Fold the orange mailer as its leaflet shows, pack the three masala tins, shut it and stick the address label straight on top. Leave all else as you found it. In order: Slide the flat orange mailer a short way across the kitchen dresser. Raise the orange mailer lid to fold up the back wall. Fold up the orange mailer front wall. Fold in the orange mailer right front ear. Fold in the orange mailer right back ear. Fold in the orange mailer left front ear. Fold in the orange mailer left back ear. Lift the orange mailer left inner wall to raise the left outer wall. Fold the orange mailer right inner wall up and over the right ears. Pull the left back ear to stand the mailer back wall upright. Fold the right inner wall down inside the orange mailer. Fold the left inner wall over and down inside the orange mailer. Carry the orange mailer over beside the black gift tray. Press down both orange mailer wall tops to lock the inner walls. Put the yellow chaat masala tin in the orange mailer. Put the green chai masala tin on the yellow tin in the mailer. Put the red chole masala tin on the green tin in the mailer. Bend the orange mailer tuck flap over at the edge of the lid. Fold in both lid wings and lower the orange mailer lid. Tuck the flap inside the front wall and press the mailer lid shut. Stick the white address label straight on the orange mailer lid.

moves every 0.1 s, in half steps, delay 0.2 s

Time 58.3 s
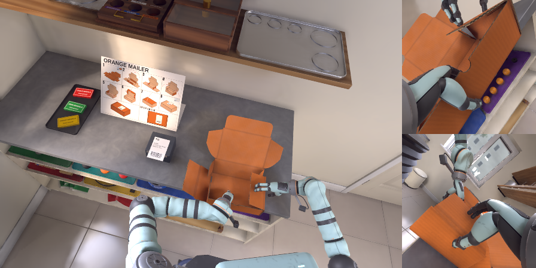C558 R588753341461592507410461516059t513505605i518577606m504576605e643731267 L550772333501600503457503410039t513486605i517435605m504434605e464730312

L495510493i501477497m500484499
Rm500504500 L497504497i501477495e502494506
L497486493i500491497m500490500
L494446481i500499500m500491500
R497498497 L491406473498502501500t500492501i500510502m500506500
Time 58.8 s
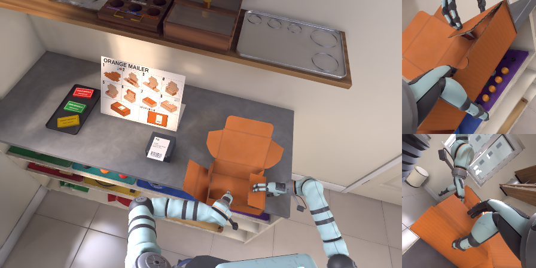C558 R587754341463592507409462517066t513500604i518579605m504579605e643731268 L549772331500600502457502410081t513509604i518411604m504416605e464730312

Rm499499501 L486394482499506503500t500486501i500516502m500513500e501458530
Rm499498501 L482402503502516504500t500485501i500515501e486442534
Rm500498501 L473426535505538507500t500488500i500512500m500512500e457440522
Rm501497500 L465450557506556510500t500488500i500513500m500512500
L460464566508560510500t500487500i500512500m500512500
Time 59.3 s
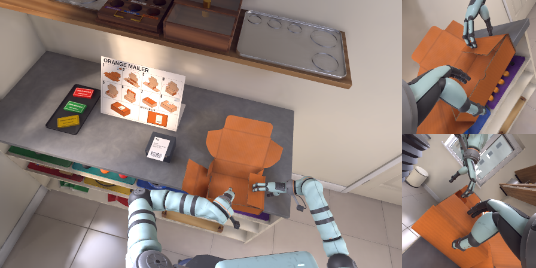C558 R587754341463592507409462517067t513500604i518579605m503581605e643731267 L546751328499600502452501412064t513498605i518423605m504420605e463721318

Rm501496500 L463472567509562507500t500488500i500512500m500512500
L466478566510562504500t500490500m500512500
Rm500496500 L471484561511562500500t500497500i500505500m500505500
L477496559511562495500t500497500i500504500m500505500
L481504560511562491500t500497499m500501499e495510493
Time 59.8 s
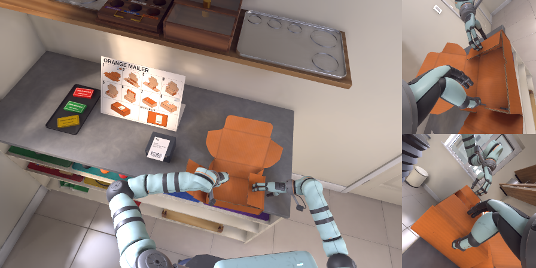C558 R587754341463592507409462517067t513500604i518579605m503580605e643731267 L536741347495599512412501452028t513481605i518441605m504439605e446708318

Rm501496500 L483508559511562489500t500500499i500501500m500501500e510522498
L485510558512562487500t500497499i500502499m500501499
L487510559512562487500t501490498i500507498m500504499
Rm501496501 L490508549511554489500t501483495i500511497m500506498
L495502524508530493500t500503501i500497501m500499501
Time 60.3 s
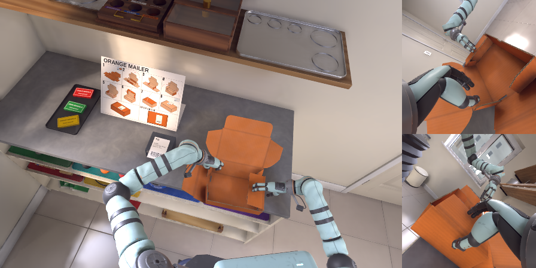C558 R587754341463592507409462517066t513500604i518579605m503580605e643731267 L531743364513597519401512509022t513478604i518445605m504442605e446710316

Rm500495501 L500500504t499508502i500494502m500499501
hold
hold
Li500499500
hold
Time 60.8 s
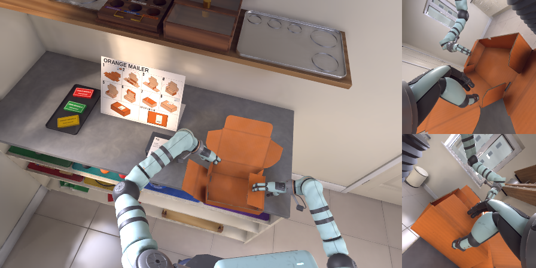C558 R587754341462592507409462517066t513500604i518579605m504579606e643731267 L530744371524595519407516534017t513475604i518446605m504444605e452711319

Rm500496500 L500498496
hold
hold
Rm500496499 L503520501
L507544506503500501500
L507552508
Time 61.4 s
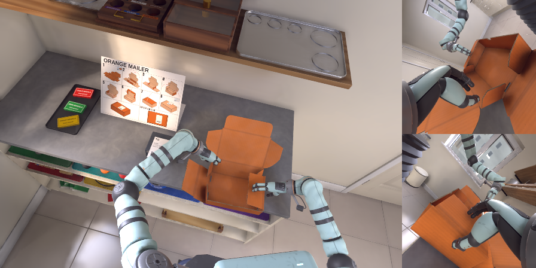C558 R587754341462592507409462517066t513500604i518579605m503579606e643731267 L530744371524595519407516534020t513477604i518444605m504445605e451712319

L507548506504500500500
L504530500
Rm500497501
hold
Rm500498501 Lt500498500i500503500m500502500
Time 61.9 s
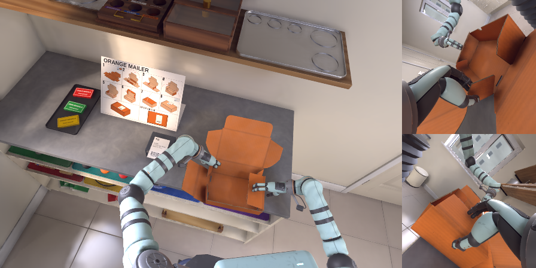C558 R587754341463592507409462517065t513500604i518579605m504578605e643731267 L532756372524595521407515534020t513477604i518444605m504445605e455718317

Lt500496500i500505500m500504500
Lt500496500i500505500m500504500
Lt500496500i500505500m500504500
Rm500498500 Lt500497500i500505500m500504500
Lt500497500i500505500m500504500
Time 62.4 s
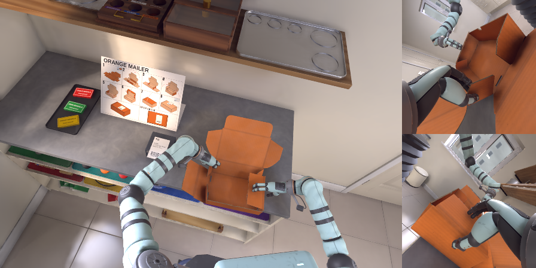C558 R587754341462592507409462517065t513500604i518579605m504578605e643731267 L532757372523595522407515534013t513474604i518449605m504448605e455718317

Rm500499500 Lt500496500i500506500m500504500
Li500506499m500504500
Lt500496500i500504499m500504500
Lt500501500i500501500m500505500
Lt501489496i499508497m500502498
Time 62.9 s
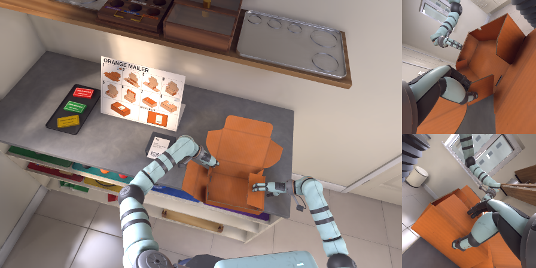C558 R587754341463592507409462517065t513500604i518579605m504578605e643731267 L532756372523595522407515534002t513469604i518456606m504454605e455718317

Lt503477490i498516493m500505497
Lt504469484i498520489m500507495
Lt504471484
Rm499500500 Li498522488m501509495
hold
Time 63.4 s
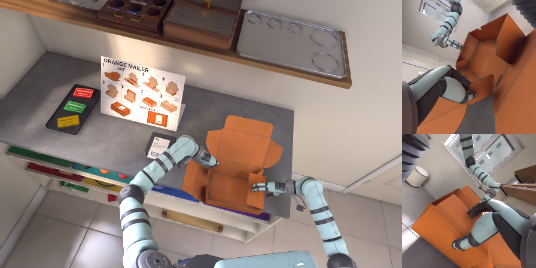C558 R587754341463592507409462517066t513500604i518579605m504578605e643731267 L532757372523595522407515534000t513467604i518457605m503456604e455718317

L498496496501500502500t504472485i498522488
Rm500499501 L500498485509494507500
L504500472515488511500
L505504465517486510500
L505508465519484510500
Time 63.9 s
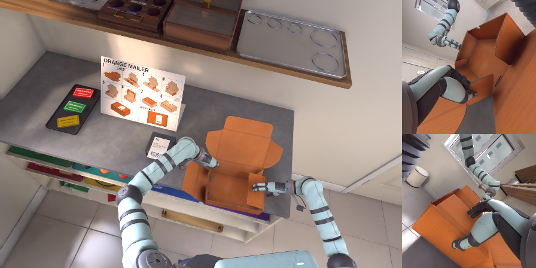C558 R587754341463592507409462517066t513500604i518579605m503579605e643731267 L532757371519594527406510532000t513467604i518457606m503457604e454718317

L503512466518482508500
L503516466517484504500
L501518470515490500500
L498520473514496498500m501507497
L498514484
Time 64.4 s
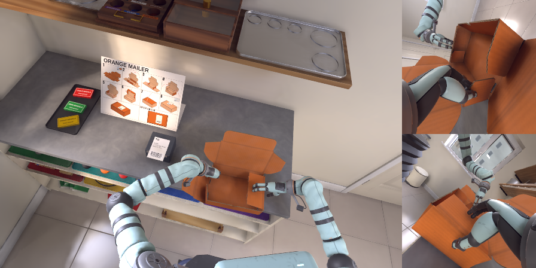C558 R587754341463592507409462517066t513500604i518579605m503579606e643731267 L533759362508589545402499518000t513467604i518457605m504457603e446720311

Rm501499499 L498506494502500499500
hold
hold
hold
R491510504500498496500t500502500i500499500
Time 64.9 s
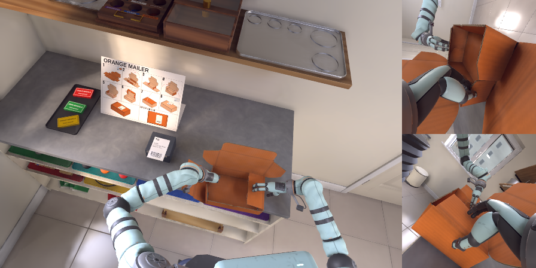C558 R587754341463593507409462517066t513500604i518579605m504579605e643731267 L533761360509586550402500517000t513467604i518457606m505457604e444723308

R482524509499496492500t500508501i500496501m500497501
R486524508497498486500t501519500i500489501m500494501
R493520503497500482500t501529497i500481500m500490500 L499502498
R494520500497500482500t502532494i499479498m500489499
R494522500497500482500t501523496i499485498m500493499 Lt503478490i498518492m499505498
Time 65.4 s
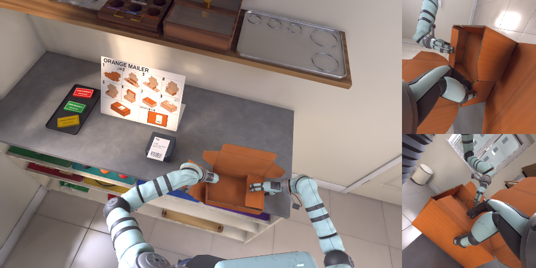C558 R585759343470595505406469516054t513508605i518573606m504575605e641731270 L533761360509586550402500517000t513467604i518457606m505457604e444723307

R496522500498500484500t501524493i500481495m500488498 Lt500492497i499507497m500501499
R499520498498500486500t500513497i500486497 Lt499500500i500501500m500498501
R499518498498500484500t500506499i500493499m499495500 Lt499500500i500497501m501497501
R500516500498500484500t500500501i500499500m499501501 Lt499500499i500497500m501496501
R504516498499500487500t499497501i500503501m500503501 Lt499500499i500495500m501496500
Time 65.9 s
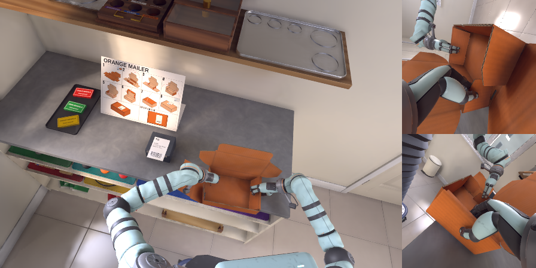C558 R586763343484599503403484516018t514527602i518557604m504559603e641729273 L533761360508586550401499517000t514470605i517457606m505458603e444723307

R506512498497500488500t499499501i500499501m500498501 L498492496t499504499i500493499m500493500
R507508495497500488500t499499500i500499500m500498500 L494460481497500499500t500511500i500485499m499488501
R509504494500500489500t500502500i500496499m500497500 L485428467493500499500t500515500i500484499m499486501
R509502496t501512496i500490497m500495499 L465418473483500494500t500517501i500483500m499485501
R506500498499500498500t503523491i499484495m500492498 L447422487472498490500t500518500i500484500m499484500
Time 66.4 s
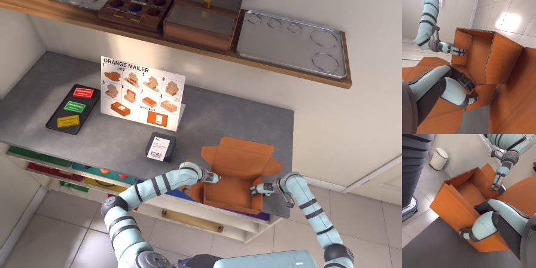C558 R587768343498600500401498517021t512524604i518558605m503558605e640727275 L532756358509587549401500517019t513477604i517444605m505446605e442721308

R504498498t503526489i499483494m500492497 L439424499467498488500t500518500i500483500m499482500
R506498500t503526489i499482494m500491497 L434428503464498486500m499485500
R506496500i500483494m501491497 L423448508467498483500
R506494498t503520491i500484494m501492498 L412470512470496480500
R505496496i500484494m500492498 L405490515473494476500
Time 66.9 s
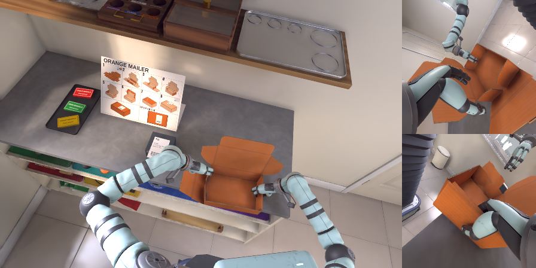C558 R589768343500600500401500517004t513535601i517551603m503552603e641727275 L516736355518595524402515513067t513501604i517420605m504422605e430705306

R503496497t503520490m500491497 L403504516478494477500
R502496499t503522489i498484493 L403510516479492476500
R502498499 L412512517480492478500e495530476
R501502497 L445508509488496487500
R501504497
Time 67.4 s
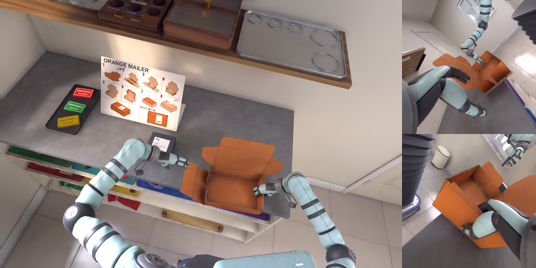C558 R590768342500600500401500517004t513533602i518549604m504550604e641727274 L491736359539592504408539502070t513502604i517420605m504420605e421704296

L501498497
Rt504523488i501484493m500491496
hold
hold
hold
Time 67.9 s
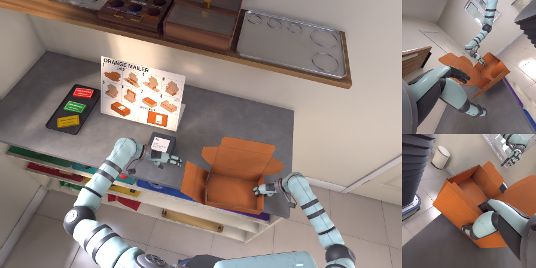C558 R590768343500600500401500517003t513533602i520549604m503550604e641727274 L486736359542591501409542500070t513502604i517420605m504420605e421707294

L501534491499500498500
L500572485498498496500
L500584485500498496500
L500582485500498496500
L502580484500498496500
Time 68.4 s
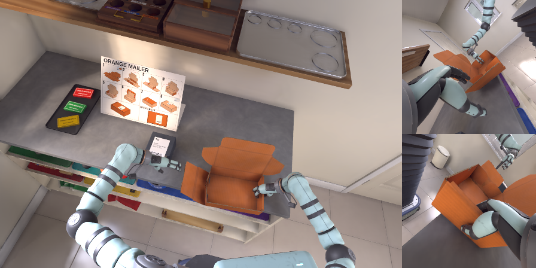C558 R590768343500600500401500517003t514533603i522548604m503550603e641727274 L486747358544590501410544499070t513502604i517420605m504420605e422712292

L510568483502498495500
L533520485501502491500
L556468488500504489500
Rt504524488i495484493m501491496 L568448485501504493500e503492512
L572448479500502496500
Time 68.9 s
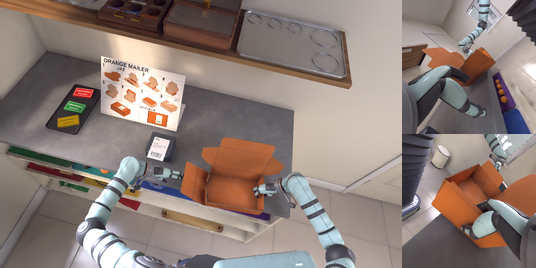C558 R590768343500600500401500517003t514533603i522548604m503550603e641727274 L491761354550587501413550499070t513502604i517420605m504420605e427724288

L573454479499502498500
L578460484500504500500
R501502497 L582468495502510504500
L583476503500512506500
Rt502526487i492484492 L572488501500512506500
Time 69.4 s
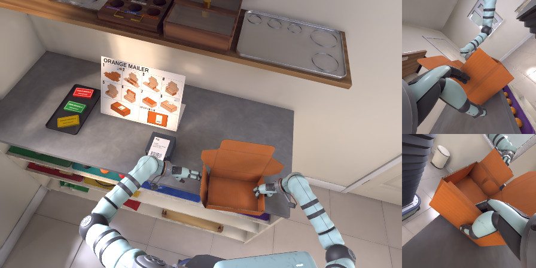C558 R590768342500600500401500517003t516532603i525547604m505549603e641727274 L512750350551586499414551502070t513502604i517420605m504420605e428722292

L558498498500512506500
L550508495501510508500
Rt505525487i498486493 L547516494502506510500t500498500i500499500m499500500
L541526494502504514500i501500500m500501500
Ri501487494m499491495 L535532495502502516500t500496500i500503500m500501500
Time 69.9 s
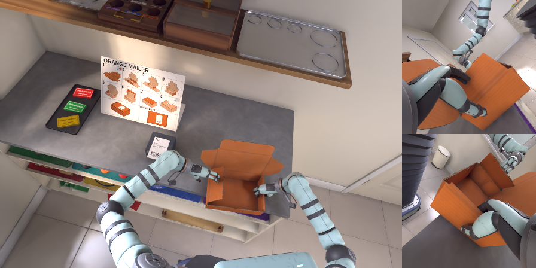C558 R590768342500600500401500516004t513532603i517548604m505549604e641727274 L529750350545589495412545512069t513502604i517420605m503422605e439722304

L526532496503500514500t500495500m501502500
L516528498503500512500t500488500i500507500m500504500
L507524497502500514500t501478499i500514500m500509500
L505522496503498518500t502468495i500521498m500513499
L506522498503500518500t501477497i500514499m500509499
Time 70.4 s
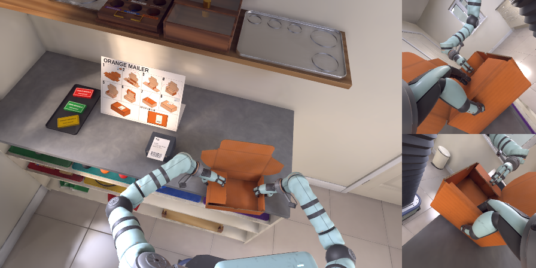C558 R590768342500600500401500516004t514532603i518548604m503549603e641727274 L535758350533594496407533514056t513494604i518426605m504425605e446723309

L507524497500500517500t501486499i500504500m500502500
L507524497500500517500t501488499i500501500
L506522498502500516500t501491500i500498501m500497501
L502520499503500514500t500496500i500496500m500497500
Rt504525488i499486494m501490495 L499518498502500514500t500494500i500498500m500498500
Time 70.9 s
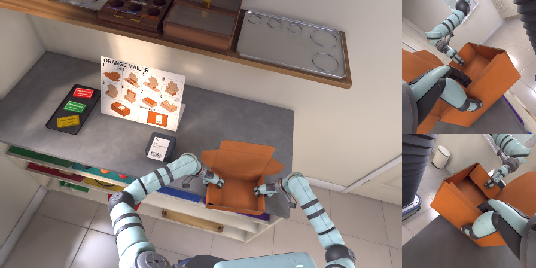C558 R590768342500600500401500516004t514532603i518548604m503549603e641727274 L535763350517598498403518514040t513488604i518436605m503434604e448720312

L497516499501500513500t501484497i499508499m500503499e507488512
L494510500503500512500i499510499e504488509
L491508499502500510500t501477494i500518496m500512498
L493508499502500510500t501478494i500517496m500512499
L496506500t502479494i500515496m500510499
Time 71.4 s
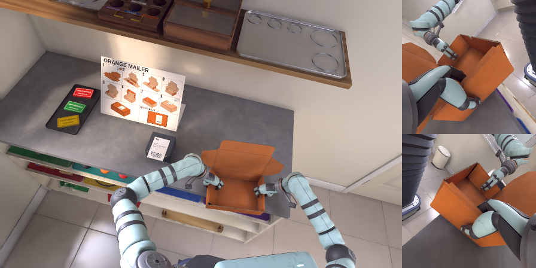C558 R590768342500600500401500516004t514532603i518548604m503549603e641727274 L533767350503600500401503514032t513481603i517437605m503435604e450717315

L497502499t502479494i500512497m500507499
L497500499t502478493i499514496m500507499
L498500501t502477491i499515495m500507498
L496502502t503475490i499516495m500508498
L496500502t503475490i500516495m500508498
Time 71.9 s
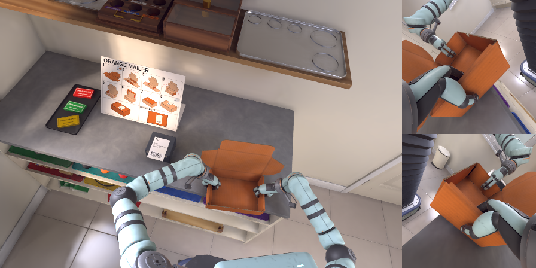C558 R590768342500600500401500516004t514532603i518548604m503549603e641727274 L531768350499600501401499514014t513473603i517447604m503447603e450716315

L498498501i500514495
L498498501t503478490i500513494m501506498
Lt503478490i499514494m501507498
Li498515493m501508497
Lt502478490m500508497
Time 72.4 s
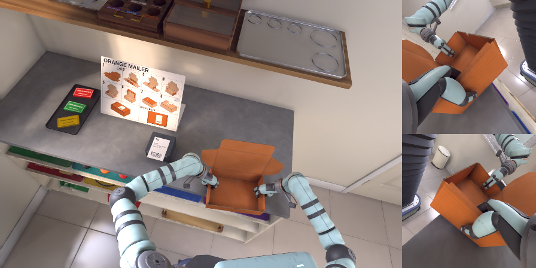C558 R590768342500600500401500516004t514532603i518548604m503549603e641727274 L530768351500600501401499514004t513468602i519451603m504451603e449716315

hold
hold
R497494499500498500500t503525487m501490494 L502494499
R497482497500496500500 L504486498
R497462493 L505466496500502500500
R497446486501502502500 L504448494500504500500
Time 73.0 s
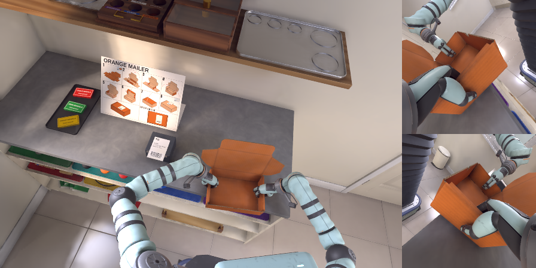C558 R590768342500600500401500516004t514532603i518548604m503549603e641726275 L530768351499600501401499514004t512468602i514452603m503452604e449716315

R498440484501504502500 L505438491500504500500t503476488i503514494
R500438483500504500500 L505438491499504498500
R500438485500504500500 L506438493499504498500
R499440487500504500500 L505440496500506500500i497512495m500507496
R499440487501504502500 L505440496
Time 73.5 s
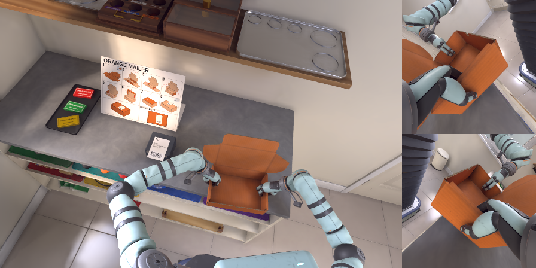C558 R590755340500600500401500517004t514532603i518548604m504549603e647721274 L531756350499600501401499517004t513469603i520453603m504453603e447709318

R499444487499504503500 L506442493497504499500
R498462490 L504462494i499513494m501508496
L502484495
hold
hold
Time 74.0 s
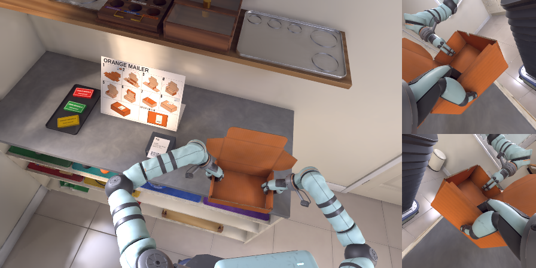C558 R591742337500600500402500521004t514532603i518548604m504549603e651714274 L532743350499600501402499520004t512469603i516452604m503452603e447702320

hold
B500503499
B501508498
B501514498
B501520497
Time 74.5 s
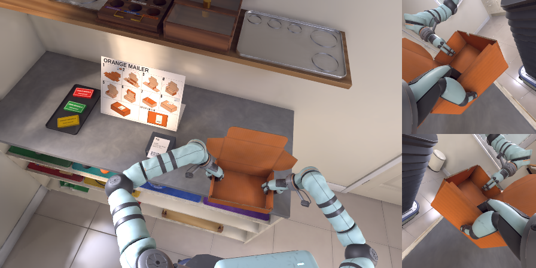C558 R591742337499600500402499521004t514532603i518548604m504549603e651713274 L532742350499600500402499520004t512469603i516452604m504452603e447702320

B501526495
B501531494
B501536494
Lt502476489m500509495 B502541493
B503546492
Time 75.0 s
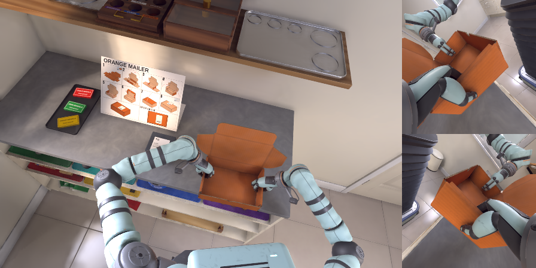C558 R579742340500600500403500522004t514532603i518548604m504549603e640713276 L520742353499600500402499522004t512469603i516452604m504452603e437702325

B503551491
B503555490
B503558490
B503561489
B503564488
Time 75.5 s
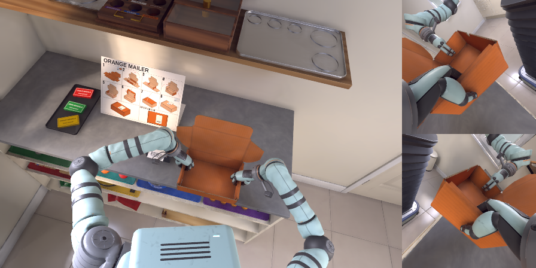C558 R556742346499600500403500526004t514532603i518548604m504549603e616714280 L498742362499600500403499525004t512469603i516453604m503453603e414702335

B503566488
B503568488
Rt502525487i498487494 B504570488
B504572487
B504572487
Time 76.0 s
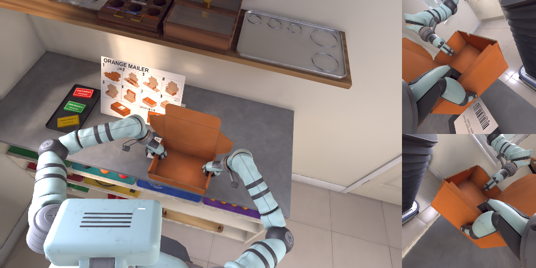C558 R526742355500600500405500530004t514532603i518548604m504549603e583713286 L468742373499600500405499530004t512469603i516453604m503453603e384702351

Ri501488495 B504572487
B504572488
B504570488
B504569487
B503568488
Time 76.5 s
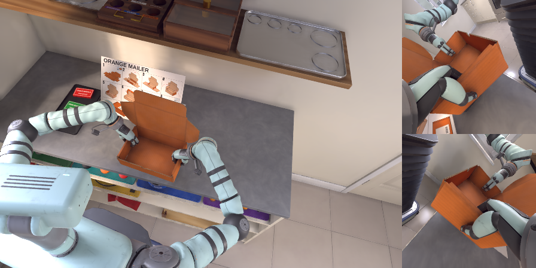C558 R496742365500600500406500534004t513532603i517548604m504549603e547713295 L439742386499600500406499534004t512469603i516453604m503453603e352702369

B503566488
B503562489
B503559489
B503557490
B503553491
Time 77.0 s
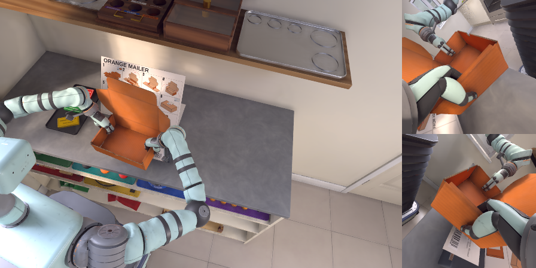C558 R464742379500600500408500539004t513532603i518548604m504549603e514713304 L408742402499600500408499539004t512469603i516453604m503453603e323702388

B503548492
Lm501509494 B502543492
B502539493
B502534494
B501528495
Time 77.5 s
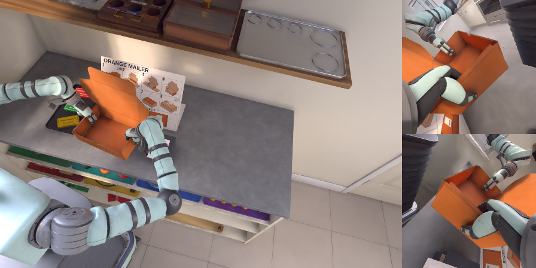C558 R442742389500600500409500542004t513532603i518548604m504549603e489713313 L388743414499600500409499542004t512469603i516453604m503453603e301702403

B501523496
B501518497
B500512498
hold
hold
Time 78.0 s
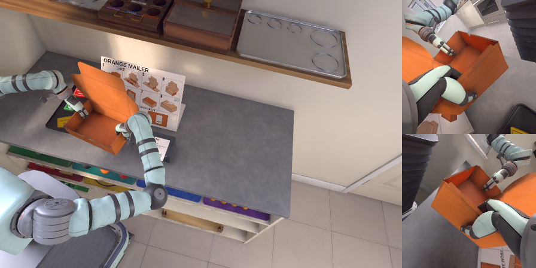C558 R432742394500600500410500544004t513532603i518548604m504549603e476713318 L378742420499600500410499543004t512469603i516453604m503453603e290702412

hold
hold
hold
hold
R494526500t502522490i499490496 L499526498t501479490i501509496
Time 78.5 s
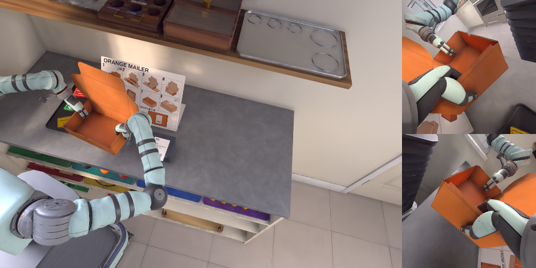C558 R432742393499600500410500544004t513532603i518548604m504549603e475713318 L378742420499600501410499543004t512469603i516453604m503453603e289702412

R496558500502502499500t501518492i499493497m500492495 L501556497501502497500t500483493i502506498m501507496
R499570498t501514494i500495498m500493496 L502568495t500487495i501505498m501505497
R497570497t500512496i500497499m500495498 L502568495t499489496i500503499m501504498
R497568497t500511496m500496498 L501564497499500498500t499491497i500502499m500503498
R497562499t500510497i500498500 L501558497t499492497i500502499m500503499
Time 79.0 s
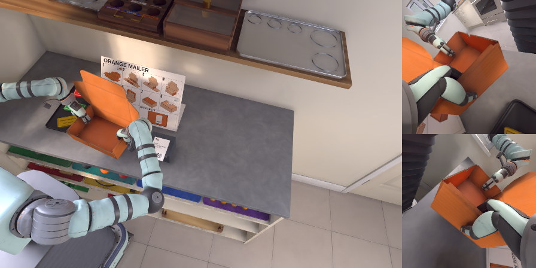C558 R432754394500600500410500544004t513531603i517548604m504549603e473719316 L378755420500600501410499544005t512469603i518452604m504453603e289708410

R497546499t500509497m500497499 L500544496i500501499m500502499
R497530497503500497500i500498499 L500530496503502497500t499493498i500501500
R496516495523500486500 L498514494523500488500m500502499
R493506492543500478500t500509497i500499499e490542444 L496504491543500478500
R491504489552500474500t500508498m500498499 L495504489551500473500i500502499
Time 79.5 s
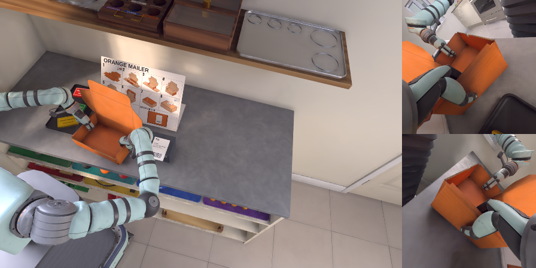C558 R432768394502600503410501544005t513531604i517548604m504549603e469727314 L378768420502600504410500545006t512470603i518451604m503452603e290716407

R492504490554500474500 L495504489551500473500
R495502493550500475500i500499500 L496502491550500473500t501493498m500502500
R496504495544500480500t502509497 L497502493545500477500t502493498i500501500
R496508495527500487500t502508497 L498506494527500487500
R497514497510500494500 L498514496t501492498
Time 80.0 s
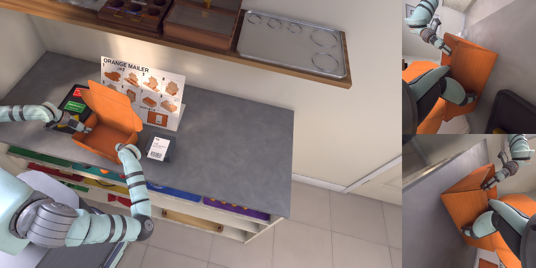C558 R432769393524585547410500545006t512531604i517549604m503549603e465738297 L378769419524585548410500544006t510471604i518452604m503452603e277725397

R499520498 L499522498
R499526498t502507498m500499500 L497528499t502492498i500501499m500500501
R500528500t501502500i500501500 L498530501t501497499i500501500m500499500
R502530499t501500500m500501500 L499532503t501500500i500499500
R503528501t501500500i500502500m500502500 Lt502501500i500498501m500498500
